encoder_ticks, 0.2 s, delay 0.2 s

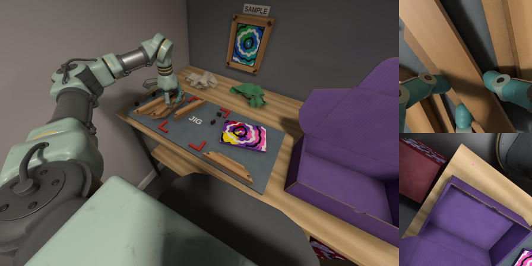R joints 4 127 13 113 -84 109 81, 318 -402 293, 0 0 -100, 0 100 0, 142, tips 0 -82 147, 71 41 147, -71 41 147. L joints 83 60 -78 86 -133 117 72, 517 424 51, 1 0 -100, 9 100 0, 34, tips 0 28 147, 19 -14 145, -19 -14 145. Torso joints 260. Base. Head 29 50. Camera 92 37 491, 56 31 -77, 48 -88 0
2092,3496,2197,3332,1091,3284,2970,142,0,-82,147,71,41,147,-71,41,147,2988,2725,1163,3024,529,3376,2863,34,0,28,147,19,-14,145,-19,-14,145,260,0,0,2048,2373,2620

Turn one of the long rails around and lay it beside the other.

2092,3496,2197,3332,1091,3284,2970,142,0,-82,147,71,41,147,-71,41,147,2973,2722,1162,3032,526,3364,2874,20,0,22,145,18,-10,144,-18,-9,144,260,0,0,2048,2372,2620
